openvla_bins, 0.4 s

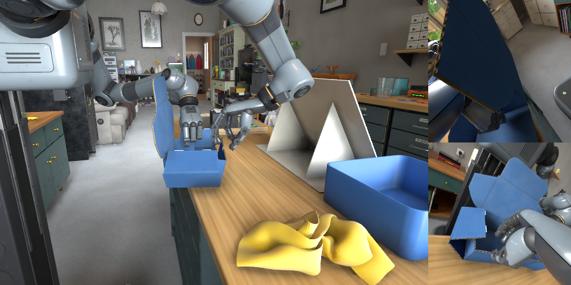R 35 0 693, -28 93 26, -90 -34 27, 27, tips 16 32 124, 26 77 126, 6 74 126, -12 36 114. L -83 14 874, 2 98 20, -27 -19 94, 0, tips 17 -37 107, 24 -50 109, 6 -45 63, -13 -42 57. Base. Camera 1096, -1 -96 -27

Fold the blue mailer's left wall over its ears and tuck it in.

124 117 134 121 182 129 70 128 128 128 128 128 128 128 128 128 128 128 128 128 128 128 128 128 128 0 128 128 128 128 128 128 128 128 128 128 128 128 128 128 128
